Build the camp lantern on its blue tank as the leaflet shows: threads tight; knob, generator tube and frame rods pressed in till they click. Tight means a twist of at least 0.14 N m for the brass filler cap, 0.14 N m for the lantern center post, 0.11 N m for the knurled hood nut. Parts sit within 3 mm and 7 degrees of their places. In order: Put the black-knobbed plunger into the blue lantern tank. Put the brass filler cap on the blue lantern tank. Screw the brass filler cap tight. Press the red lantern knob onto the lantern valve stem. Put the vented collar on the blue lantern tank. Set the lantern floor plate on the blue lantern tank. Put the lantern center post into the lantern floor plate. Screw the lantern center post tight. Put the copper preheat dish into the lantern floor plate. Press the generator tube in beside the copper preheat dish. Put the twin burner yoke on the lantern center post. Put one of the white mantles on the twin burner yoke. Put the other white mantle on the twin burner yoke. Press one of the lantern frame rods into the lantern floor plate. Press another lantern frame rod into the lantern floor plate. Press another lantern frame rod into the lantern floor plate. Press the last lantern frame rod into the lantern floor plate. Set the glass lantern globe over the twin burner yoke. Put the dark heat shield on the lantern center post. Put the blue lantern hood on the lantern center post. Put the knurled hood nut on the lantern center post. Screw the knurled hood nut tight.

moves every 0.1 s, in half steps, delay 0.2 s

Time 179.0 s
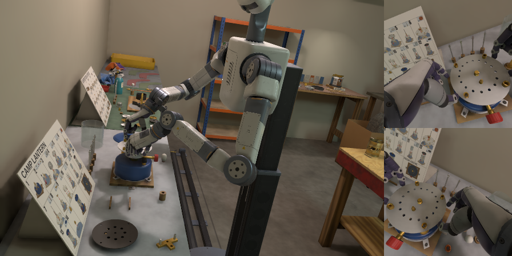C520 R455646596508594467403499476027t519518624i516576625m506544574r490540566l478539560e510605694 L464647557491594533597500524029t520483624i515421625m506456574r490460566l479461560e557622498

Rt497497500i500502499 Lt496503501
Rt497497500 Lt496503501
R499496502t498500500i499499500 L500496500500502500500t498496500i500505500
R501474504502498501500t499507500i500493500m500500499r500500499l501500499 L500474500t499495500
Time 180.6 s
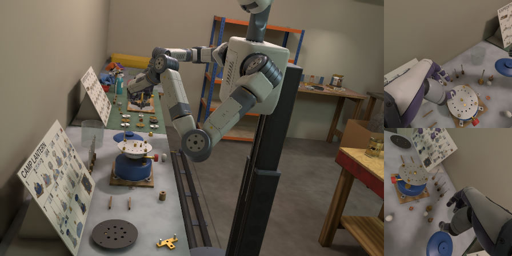C520 R457606643502600498436500423027t515518624i515576625m506544575r490540567l479539560e522558727 L455597580503594535600500491016t515475624i516431625m506457574r490460566l478461560e514606509

R499492508502496501500 L449508622502518501500e435448554
L452528619502522501500
L457554608502524501500
L468588582502524501500
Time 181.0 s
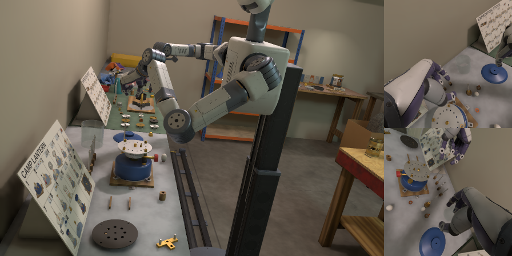C520 R457603646500600500440500420027t515518624i515576625m506544575r490540567l479539560e524556728 L445599606509594533597499476018t515477624i516430625m506457575r490460567l478461560e501597522

L478616554504522501500
L488634523504520501500
L494640504502518501500
L499640497502518501500
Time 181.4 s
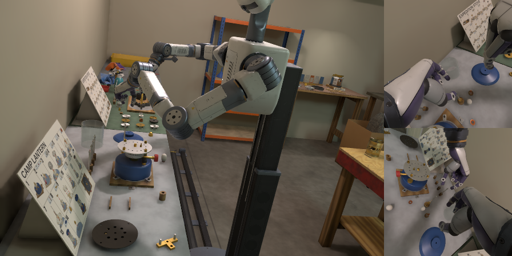C520 R457604646500600500440500420027t515518624i515576625m506544575r490540567l479539560e524556728 L440621619515594532592499460018t515477624i516430625m506457575r490460567l478461560e503601530

L499640497502518501500
L501638498502518501500e521522507
L501626498501516503500
L499600496
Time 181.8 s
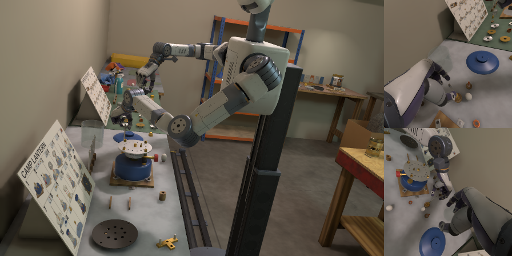C520 R457604646500600500440500420027t515518624i515576625m506544575r490540567l479539560e524556728 L440649619520593530585499448018t515477624i516430625m506457575r490460567l478461560e508607531

L501568496500504500500
L501538496
hold
hold
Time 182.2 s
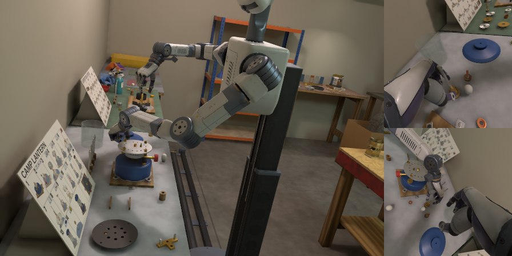C520 R457604646500600500440500420027t515518624i515576625m506544575r490540567l479539560e524556728 L440664619521593529583499444018t515477624i516430625m506457575r490460567l478461560e510609535

hold
L500516500e496496499
L500532500e492492499
L500536500e491492501
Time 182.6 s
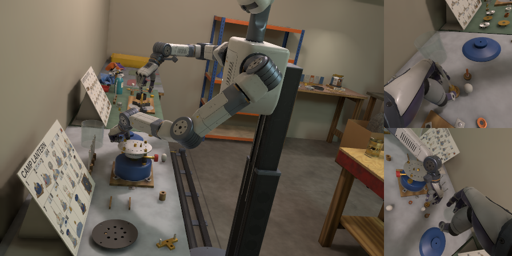C520 R457603646500600500440500420027t515518624i515576625m506544575r490540567l479539560e524556728 L440665619521593529583499444018t515477624i516430625m506457575r490460567l478461560e510608535

L500530500e494494504
L500516500
hold
hold
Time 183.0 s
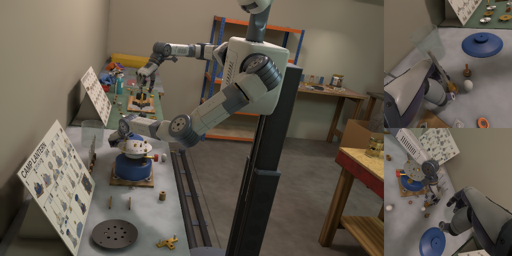C520 R457603646500600500440500420027t515518624i515576625m506544575r490540567l479539560e524556728 L440671619521593529583499444018t515477624i516430625m506457575r490460567l478461560e508607535

L500500500t500496501i500503501
hold
Lt500496500i500504500
Lt500494500i500506500
Li500506500
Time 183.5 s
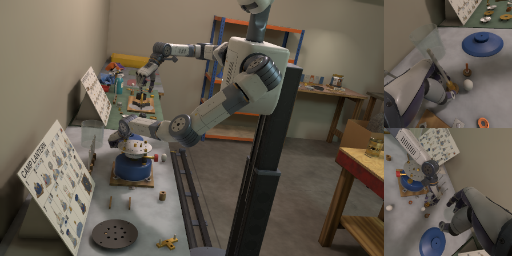C520 R457604646500600500440500420027t515518624i515576625m506544575r490540567l479539560e524556728 L440671619521593529583499444013t515473625i516433626m506457575r490460567l478461560e508607535

Lt500496500i500505500
Lt499495500i500506500
Lt499495500i500506500
Lt500495500i500501500
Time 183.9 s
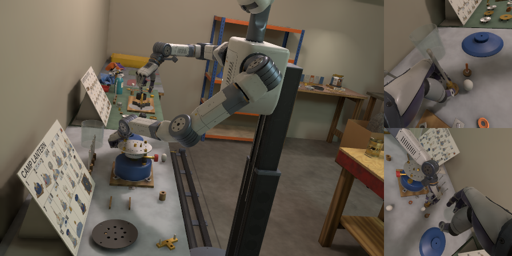C520 R457604646500600500440500420027t515518624i515576625m506544575r490540567l479539560e524556728 L440671619521593529583499444005t515468625i516439626m506457575r490460567l478461560e508607535

Lt501493498i502509497m500500499r500500499l500500499
Lt502485494i503516493m500500497r500500497l501500497
Lt502479491i504523490
L500496500i503521491m500500497r500500497
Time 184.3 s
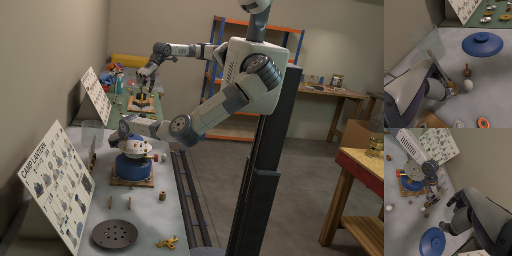C520 R457604646500600500440500420027t515518624i515576625m506544575r490540567l479539560e524556728 L440671619521593529583499444003t515466625i516441626m506456574r490460565l479461559e508607535

L500474500t503478492m500500497r500500497l501500497
L501450496500496500500m500500497
L508426482500482500500m500500497r500500497
L518414464500466500500m500500497r500500497l500500498
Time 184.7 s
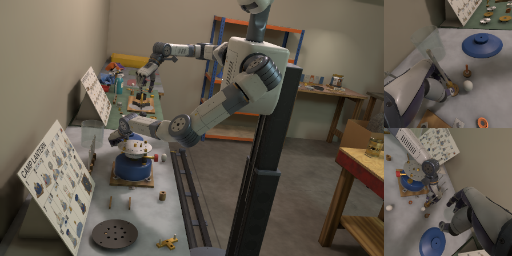C520 R457604646500600500440500420027t515518624i515576625m506544575r490540567l479539560e524556728 L441666619520593529583499445002t515466624i516442625m506456570r490460562l479461555e508607533

L525412449500452500500
L530416442500444500500m500500497r500499497l500500498
L531416439500438500500
L531418439500438500500m500500497l500499498
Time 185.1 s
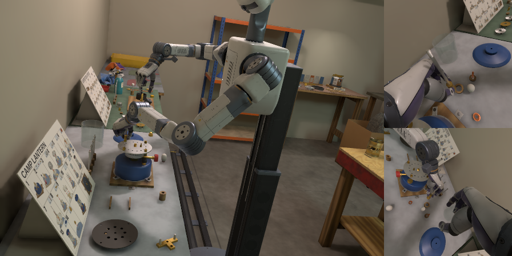C520 R457603646500600500440500420027t515518624i515576625m506544575r490540567l479539560e524556728 L445649609510593534596500473002t515466624i516442625m506456567r491460559l479461553e515611520

L531422439500440500500m500500497r499499499
L532428437501440498500
L536444430499440497500e522514497
L539462422499440497500m500499499r500499499l500499499e525514496
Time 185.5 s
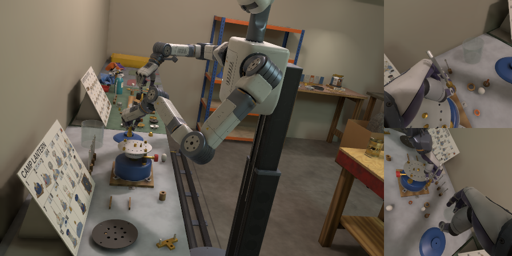C520 R457604646500600500440500420027t515518624i515576625m506544575r490540567l479539560e524556728 L451632596494593536599500517002t515466624i516442625m507456563r490459557l479460551e522616517

L541484417498440499500e535518491
L539504420498446499500
L529524446499464497500
L515536473499482497500
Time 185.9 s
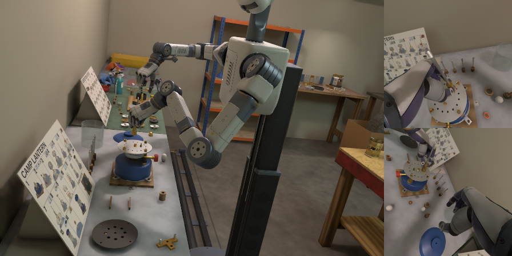C520 R457603646500600500440500420027t515518624i515576625m506544575r490540567l479539560e524556728 L458627580479593530583500555003t515466624i516442625m507455562r490458556l478459551e529619515

L505530491
L501514498498498499500
hold
hold
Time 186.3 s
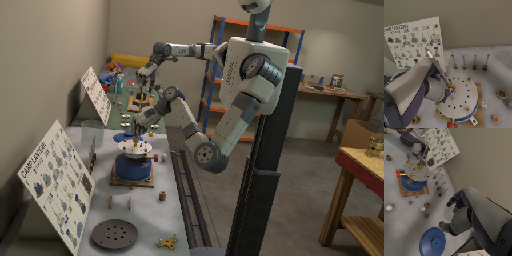C520 R457604646500600500440500420027t515518624i515576625m506544575r490540567l479539560e524556728 L460632576478593528578500562003t515466624i516442625m507455562r490458556l478459551e533621514

L499502502501500498500
L499506502499500496500
L497510501
L498512499
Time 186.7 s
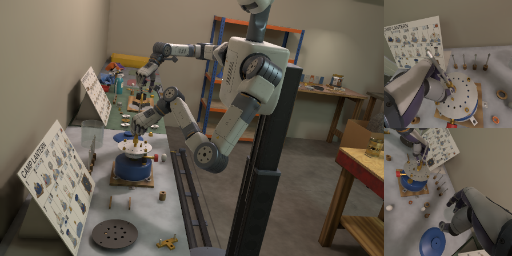C520 R457603646500600500440500420027t515518624i515576625m506544575r490540567l479539560e524556728 L460633576479594528578499562003t515466624i516442625m507455562r490458556l478459551e533621515

L500514500
L502512501
hold
L500502500
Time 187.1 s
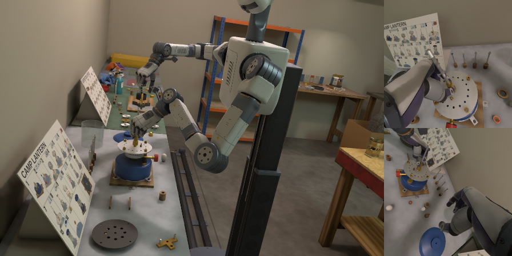C520 R457604646500600500440500420027t515518624i515576625m506544575r490540567l479539560e524556728 L460636576480594528578499562003t515466624i516442625m507455562r490458556l478459551e534621515

hold
hold
L498500499502528501500e500488462
L496502499500558500500
L494502498500586500500
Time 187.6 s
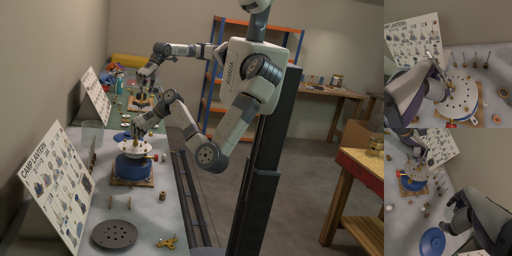C520 R457604646500600500440500420027t515518624i515576625m506544575r490540567l479539560e524556728 L460636576481594529582499557003t515466624i516441625m507455562r490458556l478459551e534621512

L494502500501602498500e484438396
L493502502501612498500
L492502504501612498500
L494502504503608499500
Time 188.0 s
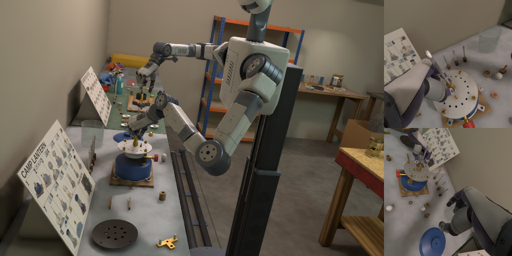C520 R457603646500600500440500420027t515518624i515576625m506544575r490540567l479539560e524556728 L459636576504594533600498492003t515466624i516441625m507455562r490458556l478459551e531609493

L494502504503602499500
L496502505503600499500
L496502507502602501500
L497502508502604501500
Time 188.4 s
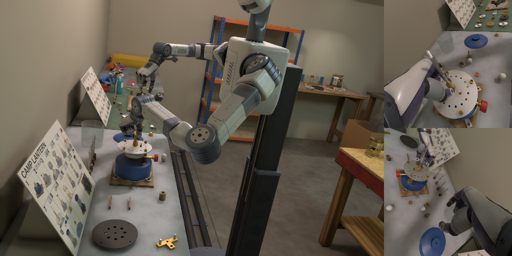C520 R457603646500600500440500420027t515518624i515576625m506544575r490540567l479539560e524556728 L459636576527594522568498427003t516466624i516441625m507455562r490458556l478459551e518596488

L499502508500608500500
L501502509500614500500
L503502509500614500500e416450607
L504500508500614500500e426446612
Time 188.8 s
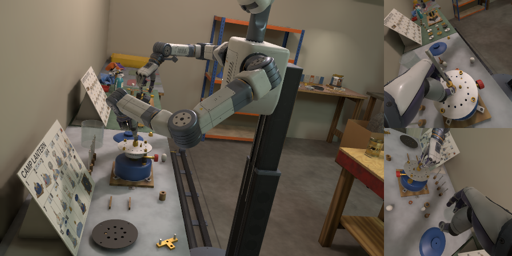C520 R457604646500600500440500420027t515518624i515576625m506544575r490540567l479539560e524556728 L459636577534594498497499400003t516466624i516442625m507455562r490458556l478459551e503590504

L504500508498612499500
L506500506498604499500e457454608
L507500504498586499500e471454581
L504500501500560500500e481464551
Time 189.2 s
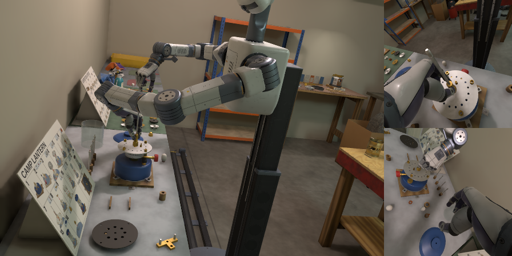C520 R457604646500600500440500420027t515518624i515576625m506544575r490540567l479539560e524556728 L459636577523594474428499431003t517466624i516442625m507455562r490458556l478459551e490580527

L502500501499530502500
hold
hold
hold
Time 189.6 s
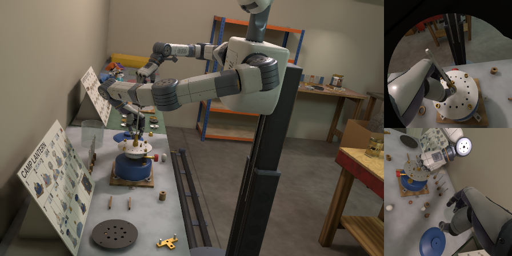C520 R457604646500600500440500420027t515518624i515576625m506544575r490540567l479539560e524556728 L459636577515594469412499453003t517466624i516442625m507455562r490458556l478459551e488576533

L500502500498496499500t500488497i501510497
L500502500500488500500t500501500i500501500e497494491
L498500499500466500500t500502500i500498500
L497502497500440500500t500504500i500496500e507502441
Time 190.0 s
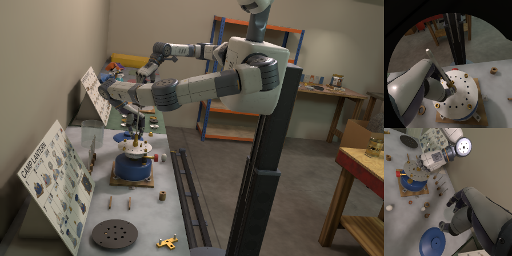C520 R457604646500600500440500420027t515518624i515576625m506544575r490540567l479539560e524556728 L459636577516594469413499450004t516467625i516441625m507455562r490458556l478459551e488575533

L496502494500412500500t500505500i500493500m500500502r500501502l500501501
L496502492500392500500t499505499i499494500m500503504r500503503l500502505
L497500491502380501500t499502499m500500506r500501506
L499498491502380501500t499500500m500502506r500501504
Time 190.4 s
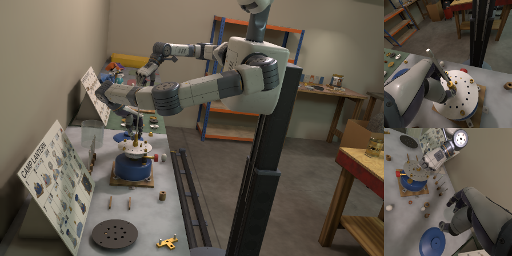C520 R457604646500600500440500420027t515518624i515576625m506544575r490540567l479539560e524556728 L459636577530594482455498411012t516473625i516435625m507456564r490459558l478460552e492578515

L499498491502382501500m500500507r500500503
L501500492502386501500r500500502l501500502
L502500494502398501500m499499504r500500502
L506500496502406501500r500500502
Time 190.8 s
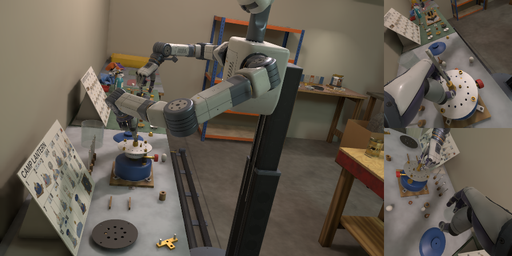C520 R457603646500600500440500420027t515518624i515576625m506544575r490540567l479539560e524556728 L459636576533594510535498406013t515473625i515433625m507457572r490460562l478461556e506583491

L507500498502414501500r500500502l500500502e557532462
L507500498500414500500m500500501r500500502e565570488
L505500497500412500500r500500502l500500502
L505500497499408502500
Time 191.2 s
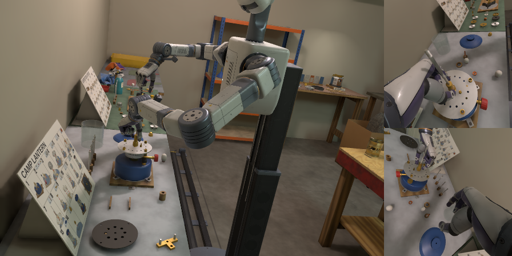C520 R457604646500600500440500420027t515518624i515576625m506544575r490540567l479539560e524556728 L460636576521594528584498446013t515473625i515433625m506457574r490460565l479461558e518589482

L504502499499396502500
L504500501499394502500
L504498501500402500500
L504500501500426500500
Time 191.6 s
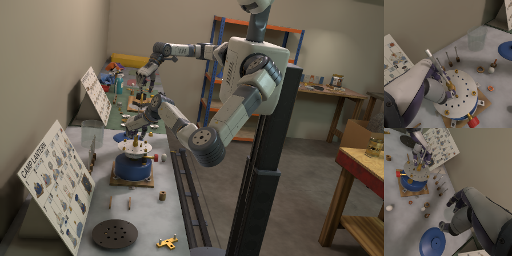C520 R457603646500600500440500420027t515518624i515576625m506544575r490540567l479539560e524556728 L460636576497594535599499513013t515473625i515433625m506457574r490460566l479461559e526604490

L502500501498460499500
hold
L501502498498498499500
hold
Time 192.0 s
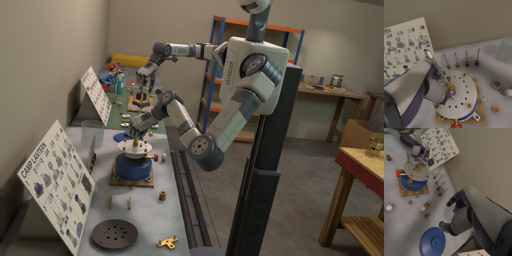C520 R457604646500600500440500420027t515518624i515576625m506544575r490540567l479539560e524556728 L460636576485593532589499545013t515473625i515433625m506457574r490460566l479461559e526611500

hold
hold
Lt500497500i500502500
Lt500494500i500505500
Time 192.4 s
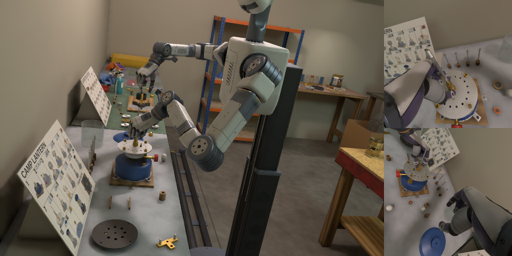C520 R457604646500600500440500420027t515518624i515576625m506544575r490540567l479539560e524556728 L460636576485594532589499546013t515473625i515433625m506457574r490460566l479461559e526611500

hold
Lt500494500i500505500
Lt500495500i501505500
Lt500500499i501505500
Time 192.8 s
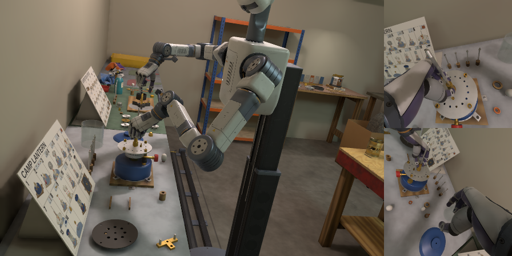C520 R457604646500600500440500420027t515518624i515576625m506544575r490540567l479539560e524556728 L460636576485594532589499546005t515468625i515438626m506457574r490460566l479461559e526611500

Lt500496499i500503499
Lt501488496i501510496m500500498r500500498l500500499
Lt502479493i503517493m500500497r500500497l501500497
Lt503476491i504520492
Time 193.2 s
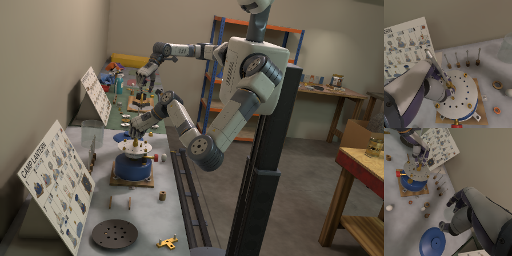C520 R457604646500600500440500420027t515518624i515576625m506544575r490540567l479539560e524556728 L460636576485594532589499546003t515467625i516440625m506457574r490460566l479461559e526611500

Lt502477491m500500497r500500497
L498500499500520500500m500500497r500500497l501500498
L496500499500548500500m500500497l500500498
L492500497500580500500t503479492m500500497r500500497l500500498e494442424
